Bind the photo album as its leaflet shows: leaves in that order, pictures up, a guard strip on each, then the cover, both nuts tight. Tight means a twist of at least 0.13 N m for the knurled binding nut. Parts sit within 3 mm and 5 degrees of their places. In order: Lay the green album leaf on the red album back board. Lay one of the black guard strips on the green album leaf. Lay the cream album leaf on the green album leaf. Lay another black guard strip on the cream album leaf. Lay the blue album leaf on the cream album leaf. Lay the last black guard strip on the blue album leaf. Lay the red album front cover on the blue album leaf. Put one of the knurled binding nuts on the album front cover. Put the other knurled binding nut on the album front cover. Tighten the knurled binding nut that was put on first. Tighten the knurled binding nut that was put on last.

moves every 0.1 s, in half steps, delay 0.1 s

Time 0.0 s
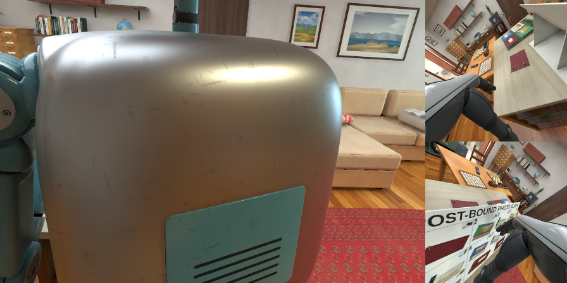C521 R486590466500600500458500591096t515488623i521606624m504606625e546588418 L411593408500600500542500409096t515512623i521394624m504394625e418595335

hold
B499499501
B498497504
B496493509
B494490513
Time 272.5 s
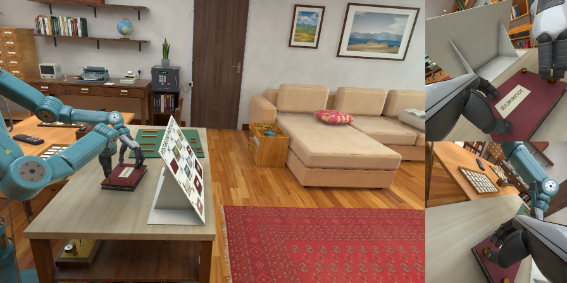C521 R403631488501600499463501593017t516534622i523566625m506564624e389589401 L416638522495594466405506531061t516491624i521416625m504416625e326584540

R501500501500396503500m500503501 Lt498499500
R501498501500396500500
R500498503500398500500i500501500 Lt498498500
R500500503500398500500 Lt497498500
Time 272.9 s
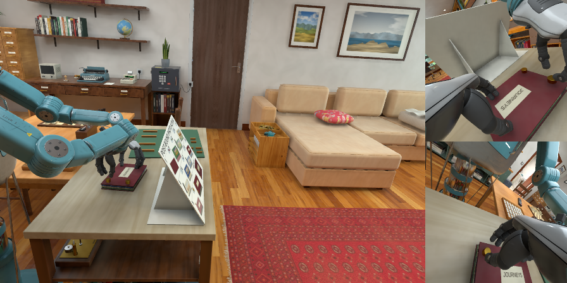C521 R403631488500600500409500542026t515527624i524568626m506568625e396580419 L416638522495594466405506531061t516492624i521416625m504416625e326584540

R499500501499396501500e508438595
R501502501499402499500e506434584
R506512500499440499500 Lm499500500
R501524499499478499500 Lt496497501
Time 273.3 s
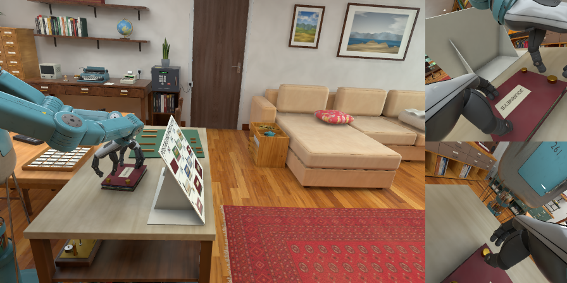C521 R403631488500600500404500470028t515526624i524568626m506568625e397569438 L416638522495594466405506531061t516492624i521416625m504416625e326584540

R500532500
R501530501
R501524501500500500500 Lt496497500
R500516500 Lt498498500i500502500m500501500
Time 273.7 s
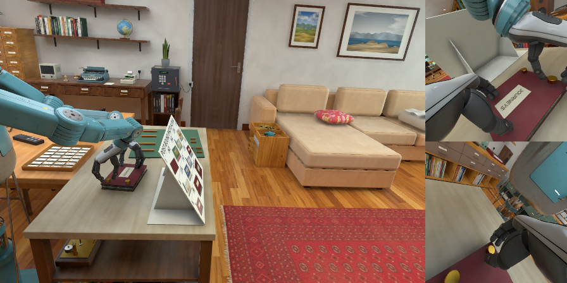C521 R403637488500600500408500461028t515526624i524568626m506568625e395569442 L416638522494594466405505531060t516491625i521416625m504416625e327584540

R501510499 Lt499493499i500505500m501503500
Lt500488499i500508500m501505500
Li500505500m500504500
Rt500499500 Lt499492500i500501500m500502500
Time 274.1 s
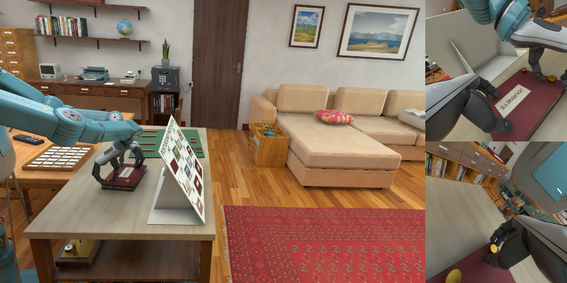C521 R403638488500600500408500461028t515526624i524568626m506568625e394569443 L415638522494594467405505531056t517490625i521421625m505417625e327584540

Lt498498500i500497500
R501502501t500505500i500494500m500495500 Lt498502500i500496500m500499500
R504496502t500504500 Lt498503500i500496500
R504494502t500505500i500493499m500495500 Li500497500
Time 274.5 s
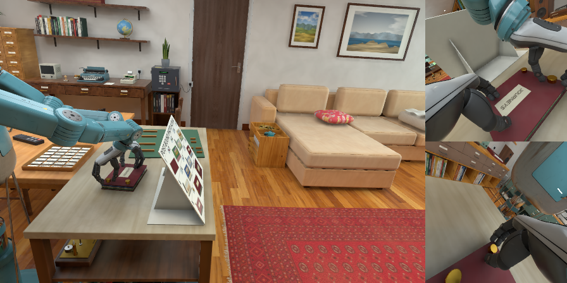C521 R403638488501600500408501461026t515526624i524568626m506567625e394569443 L416638522495594466405506531051t517485624i521421625m505418625e326584540

Rt500504500i499492499m500495500 Lt498503500
Rt500504500i500494500m500495500 Lt498504500i500498500
Rt500501500m500495500
Ri500499500m500499500 Lm500498501
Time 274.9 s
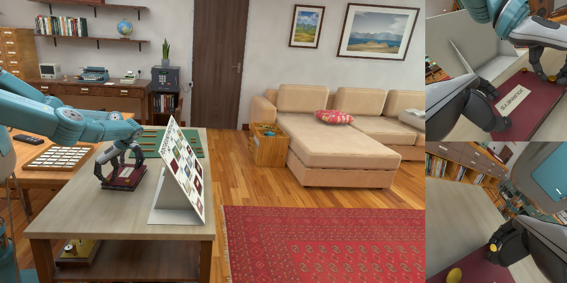C521 R404638488500600500408500461014t515531625i524560626m506560625e394569443 L416638522495594466405506531053t517486624i521418625m505418625e326584540

Rt501508498i499497498m500497498
Rt501515495i498494497m500494496
Rt502519494i498492497m499492496
R500500500500524500500
R500500500500568500500i499492497 Lt498504500
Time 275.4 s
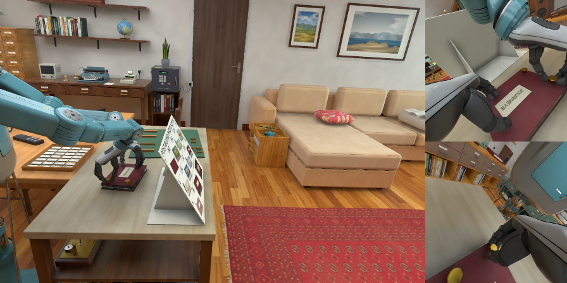C521 R404638488501600500407500463010t516534624i523558625m506559625e394569443 L416638522495594466405506531054t517486624i521417625m505418625e326584540

R500498500500602500500e527528399
R500498500501612501500
R500498500501614501500
R501498501501616501500
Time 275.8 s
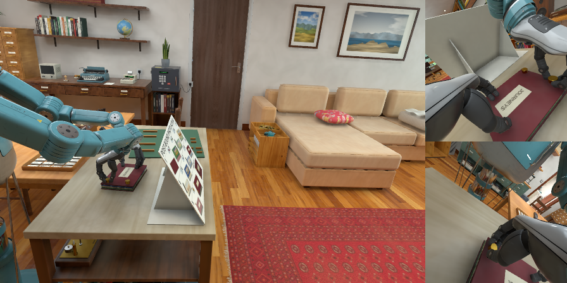C521 R404638488501600499405501532009t515534624i524557625m506559625e398575426 L416638522495594466405506531054t517486624i521417625m505418625e326584540

R503498500501614501500
R503498500501610499500
R501498501501608499500
R500498503503606500500
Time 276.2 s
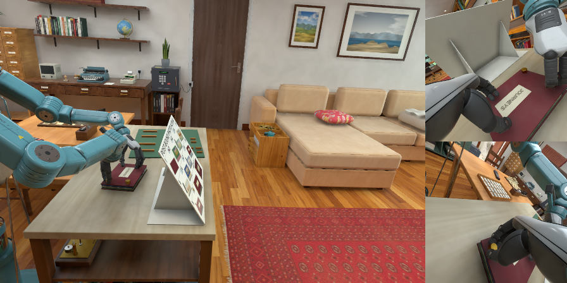C521 R404638488501600499459502591009t515535624i524558625m506559625e396581403 L416638522495594466405506531054t517486624i521417625m505418625e326584540

R501498501501606501500e455538460
R501498501500610500500
R501498501501614499500
R501498501501614499500
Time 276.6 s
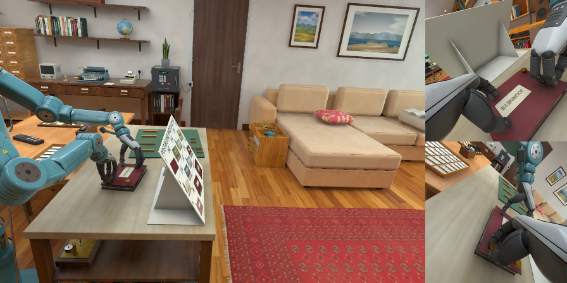C521 R403638488500600499535501594009t515535624i524558625m506559625e387588394 L416638522495594466405506531054t517486624i521417625m505418625e326584540

R503498503500616497500
R503498503499616499500
R503498500499616499500
R501498501499614499500e444522608
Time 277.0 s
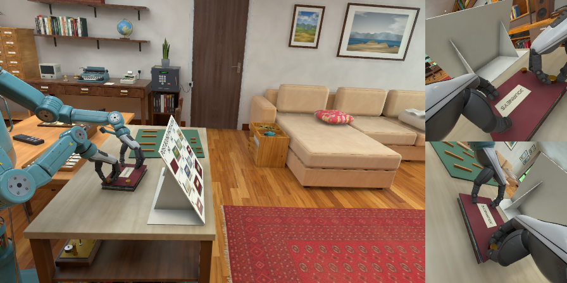C521 R404638488499600501593501537009t515535624i524558625m506559625e371601405 L416638522495594466405506531054t518486624i521417625m505418625e326584540

R499498501499600499500
R499496501496560498500
Rt501515494i498492497m500492496
hold
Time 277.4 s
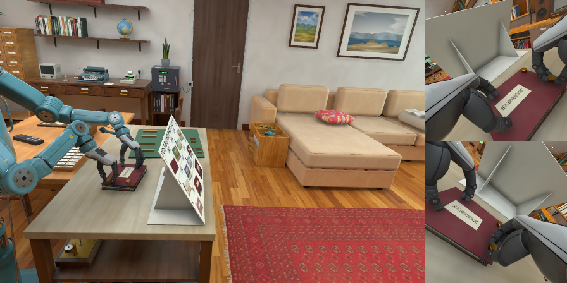C521 R404638488500600500598500481009t515535624i524558625m506559625e362604422 L416638522495594466405507531054t518486624i521417625m505418625e326584540

R500498500500500500500
hold
Rt501513496m500493497
Rt500506498i499497499m500497499
Rt500499500i500501500m500501500
Ri500501500
Rt500499500i500501500m500501500
Rt500498500i500502500m500502500
